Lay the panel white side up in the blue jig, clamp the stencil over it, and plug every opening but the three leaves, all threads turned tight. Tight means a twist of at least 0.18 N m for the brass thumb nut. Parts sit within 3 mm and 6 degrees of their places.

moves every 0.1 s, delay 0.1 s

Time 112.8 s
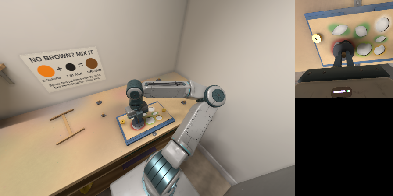C540 R488621337501600499588500547012e575574339 E469540

hold
R499507501
R498514501499499500500
R499514501
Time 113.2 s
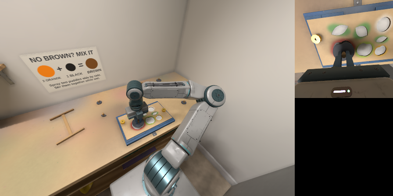C540 R488623337501600499588500547012e575574339 E469540

R500509500
R500505500
R500503500500500500514
R500502500
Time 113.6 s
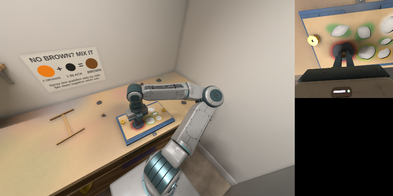C540 R488627337501600498588500547015e575576341 E469540

hold
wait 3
R500489500
R502479501500503500500
R515477509501516500500
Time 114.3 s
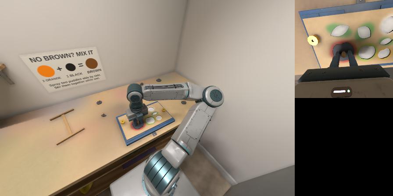C540 R488625337501600498588500547026e575575340 E469540

R530481518501531500500
R543490526500543500500
R549498530500550500500
R552501532500554500500
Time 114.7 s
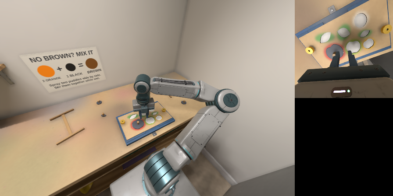C540 R499617344500600499600500508026e584572327 E469540

R552501533500554500503
R552502533501554500500
R552502533501554499500
R552502533501554499500
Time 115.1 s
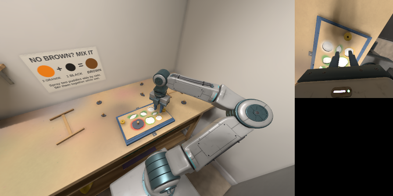C540 R521618358499600499575500434029e593568307 E469540

R551502533500554500500
R552501533501554500500e493487488
R552501534501554499500e492488496
R552502534501554499500e490488502
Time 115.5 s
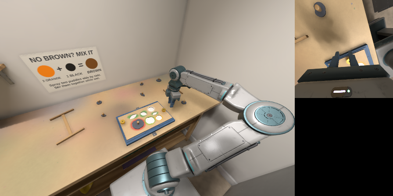C540 R544619372499600499504499400029e591562298 E469540

R551502534501553500500e490490508
R548501531501550500500e491494512
R542503528501545499500e493497515
R528510519500530499500
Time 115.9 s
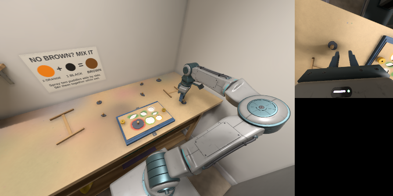C540 R566620386499600500432499427029e588558300 E469540

R514516511500515500500
R505512505501506500500
hold
hold
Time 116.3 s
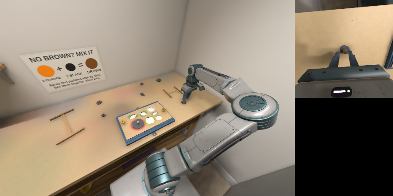C540 R574625392499600500413499450029e587559304 E469540

R499500500
hold
hold
R498511499499500499500
R497521499
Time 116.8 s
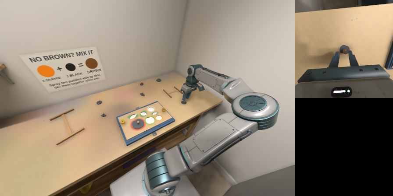C540 R574625392500600501413500450029e587559304 E469540

R498519499
R500511499500499500500
R500505500
hold
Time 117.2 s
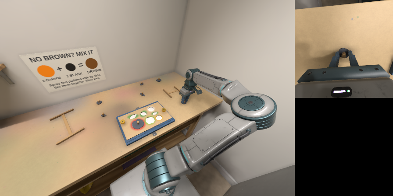C540 R573632391501600500414500450029e588560305 E469540

R500500500
R500500499500500500471
hold
hold
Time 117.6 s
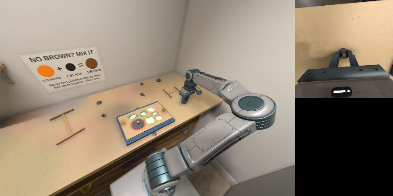C540 R573632391500600500414500449029e588561305 E469540

hold
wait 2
R498489499e499498498
R493478495500498500500e497493494
R478477483500491500500e494487486
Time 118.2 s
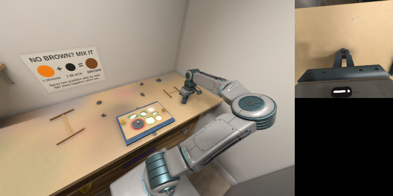C540 R573631391500600500414500449012e588560305 E469540

R462482471499483500500e493484479
R453485464499480500500e494485476
R451487462499479500500e494487478
R451488462499479500500e495490480
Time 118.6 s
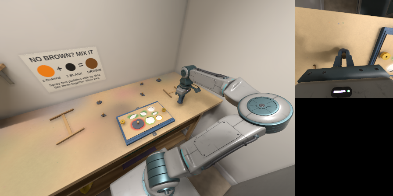C540 R559622380501600500426500433012e585554297 E469540

R451488462499479500500e496492484
R451488462499479501500e497494487
R451489462499479501500e498496492
R452494463499479501500
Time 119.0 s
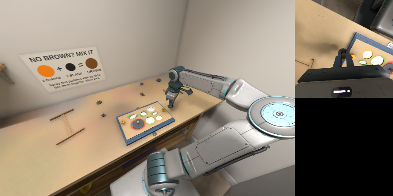C540 R541617366501600500447500415012e583550289 E469540

R456502466499481501500
R471513478499488501500
R487520491499495500500
R497515498
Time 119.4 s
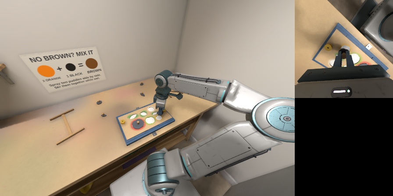C540 R522616351501600499473500404012e583549289 E469540

R499505500500499501500
hold
hold
R500500500
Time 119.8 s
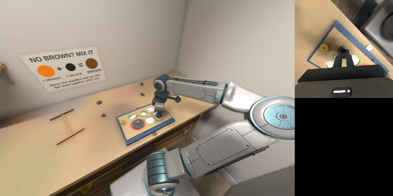C540 R520621350500600499476499403012e583550291 E469540

R500501500
R501507500
R502513500501501499500
R501512500
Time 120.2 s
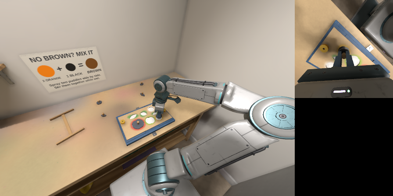C540 R521623350500600499475499403012e583550291 E469540

R501508500500500500500
R500505500
R500504500500500500514
hold
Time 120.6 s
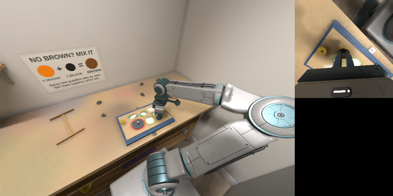C540 R521626350501600499475499403012e584551291 E469540

hold
hold
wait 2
R500489500
R499478503500501500500
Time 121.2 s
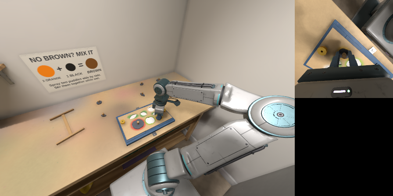C540 R521626350501600499475499403026e583551292 E469540

R493477520501507501500
R487484540502514502500
R482493553502518502500
R481500558503520502500
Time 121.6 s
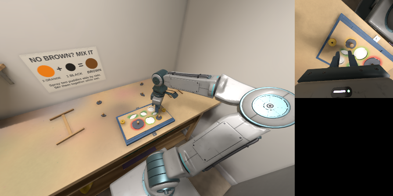C540 R517618361499600501462500408026e578547295 E469540

R481503561504521502500e470494543
R481504561504522502503e473501545
R481504560503522502500e474505545
R481504560503521502500e474509545
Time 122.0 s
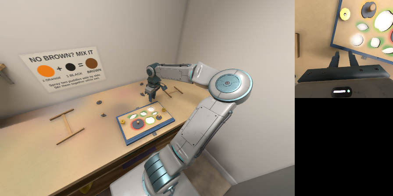C540 R510619384498600504438502422029e565544314 E469540

R482504560504521502500e475513544
R482504561504522503500e475517544
R481504561503522503500e472520543
R481505561503521502500e469524543
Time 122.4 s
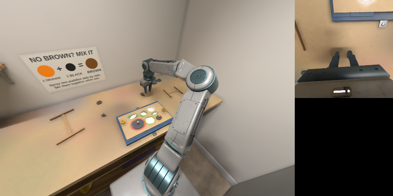C540 R501621413497600509414502449029e554549333 E469540

R482505561504521502500e466526541
R482505560503522502500e463531540
R483505559503521502500
R483506557503520502500
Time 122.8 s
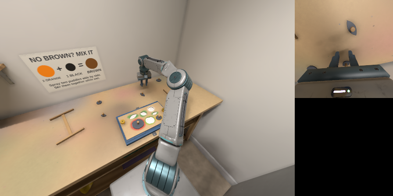C540 R493623438498599514402501478029e539560351 E469540

R487504546503516502500
R490504533502512501500
R495502518
R498502506501502500500
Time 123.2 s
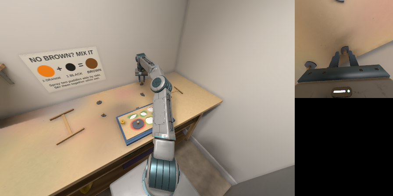C540 R488624456500599517400500499029e520575363 E469540

hold
hold
R500498497500492500500
R501496494500484500500
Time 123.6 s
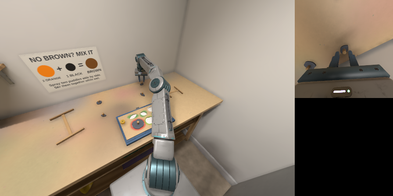C540 R488625456500599517400500498029e519576364 E469540

R501498499500482500500
R499504506500485499500
R499505507500491499500
hold
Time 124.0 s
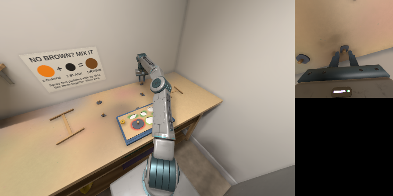C540 R488625456496599517403500475029e520577364 E469540

hold
hold
R500496496
R500494494500500501500
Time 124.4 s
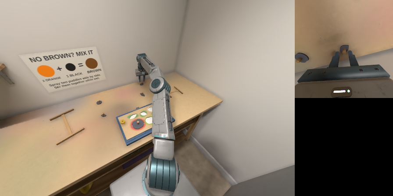C540 R488625457496599517403501474029e519578364 E469540

R500498498
R499505504
R499505505
hold
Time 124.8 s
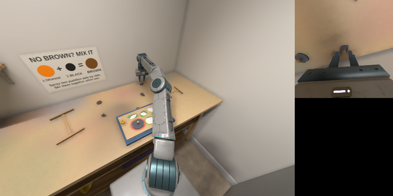C540 R488624456495598517403500474029e520577364 E469540

hold
hold
R500496496
R501494494
R501497498
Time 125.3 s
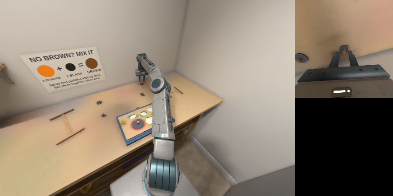C540 R487624456495599517403500474029e520577364 E469540

R499504504
R499505505
hold
hold
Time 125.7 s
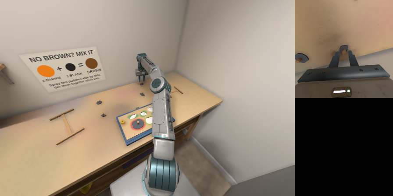C540 R487625457495599517403500474029e520577364 E469540

hold
R501496496
R501494494500500499500
R501498498
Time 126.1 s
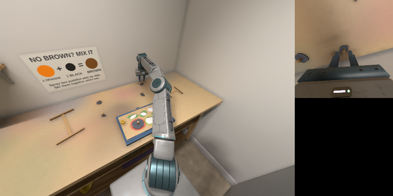C540 R488624456495598517403500474029e520577364 E469540

R499505504
R499505505
hold
hold
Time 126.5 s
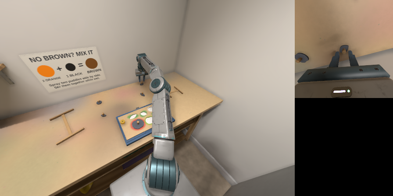C540 R487625457496599517403500474029e519577364 E469540

R501500500
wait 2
R501496497e506499499
R501494494
R500498498
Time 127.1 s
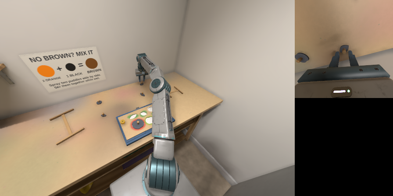C540 R488624456496599517403501474029e520577364 E469540

R499504504500501501500
R499506505
R500502502500500500500
hold
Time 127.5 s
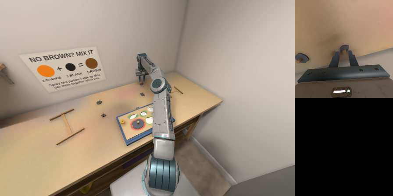C540 R488625457495599517403500475029e520578364 E469540

hold
R500496496
R500494494
R500497498
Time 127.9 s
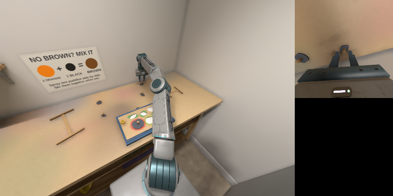C540 R488624456496599517403500474029e521577364 E469540

R499505504
R499506505
hold
hold
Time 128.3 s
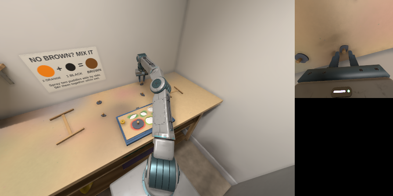C540 R487625457496599517403500474029e520578364 E469540

hold
R501496496500499500500
R502493494
R501497498
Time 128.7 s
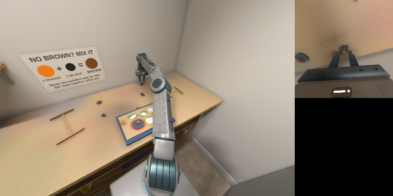C540 R488624456496599517404500474029e520577364 E469540

R499505504
R499506505
hold
hold
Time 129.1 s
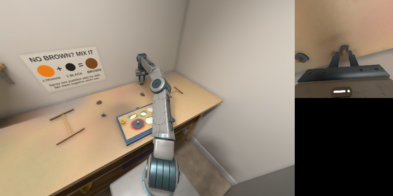C540 R488625457495599516404500474029e520578364 E469540

hold
R493496494500503500500
R484492487499507501500
R469493476498514501500
R457498466497520501500
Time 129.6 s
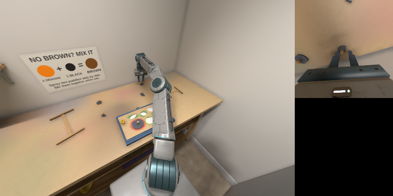C540 R484623454496599516402499478029e520575363 E469540

R451500460497522501500e492478488
R451500460497523502500e488482489
R451501461496523502500e482485490
R450500459496523502500e479486490
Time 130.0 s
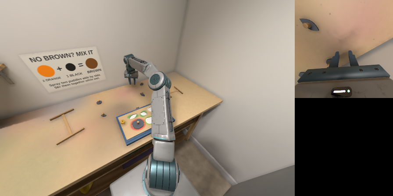C540 R465622438499599513401498510029e516566358 E469540

R451500460497523502500e477488491
R451500460497523502500e475490491
R450500460496522502500e473493491
R451500460496522502500e471494491
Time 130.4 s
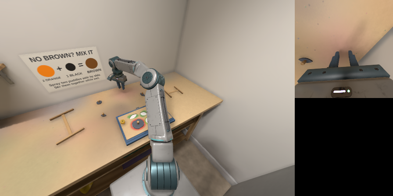C540 R444622421501600509410497543029e506560354 E469540

R451500460496523502500e470496491
R451500460496523501500e470499491
R451500461497523501500e469501491
R453500463497522502500
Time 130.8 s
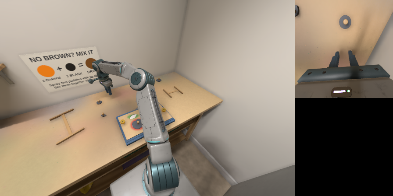C540 R423623404501600503429498571029e494559350 E469540

R465504471498516502500
R478508482498510501500
R490506492
hold
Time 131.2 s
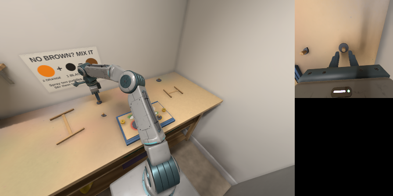C540 R407624391500600500449500586029e483559346 E469540

R501500500500500500500
hold
R500502501
R501511501
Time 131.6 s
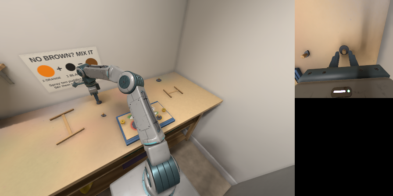C540 R406625390500600500450500586029e483560346 E469540

R502521502500501500500
R502520501
R500511501
R500504500
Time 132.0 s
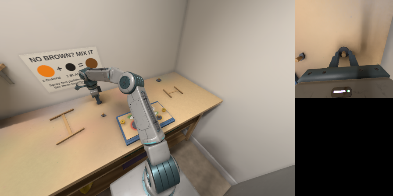C540 R407632391500600500450500587029e483561347 E469540

hold
hold
R500501500500500500471
hold
